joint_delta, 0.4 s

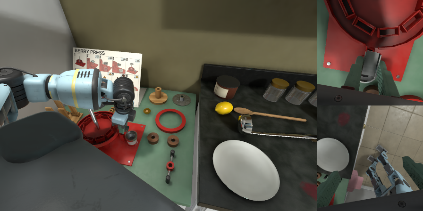R joints 130 57 -76 114 -61 115 -74, 349 -276 1261, 0 0 -100, -64 -76 -1, 110. L joints 84 69 -87 114 -107 87 -23, 382 394 904, -6 16 -98, 94 35 0, 25. Torso joints 488. Base. Head 33 43. Camera 122 45 1416, 61 40 -68, 54 -84 0

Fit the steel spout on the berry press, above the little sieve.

L484495495489489484509475 B500500500
